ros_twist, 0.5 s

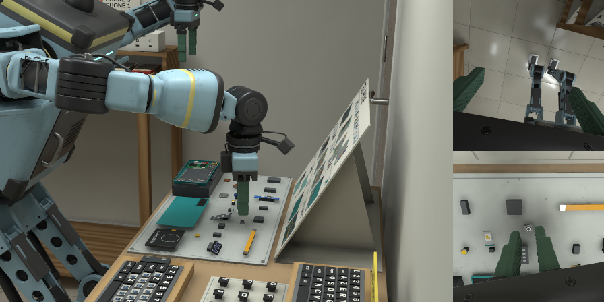R 571 -325 892, 1 0 -100, 21 -98 0, 19. L 329 231 1105, 0 0 -100, 0 -100 0, 110. Base. Camera 757 -1616 1405, -16 94 -29, 98 17 1

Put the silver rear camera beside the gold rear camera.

right_twist: {linear: {x: 0.000, y: -0.001, z: -0.037}, angular: {x: 0.00, y: 0.01, z: 0.01}}
right_gripper: {position: 0.019}
left_twist: {linear: {x: 0.000, y: 0.000, z: 0.000}, angular: {x: 0.00, y: 0.00, z: 0.00}}
left_gripper: {position: 0.110}
cmd_vel: {linear: {x: 0.000, y: 0.000}, angular: {z: 0.000}}
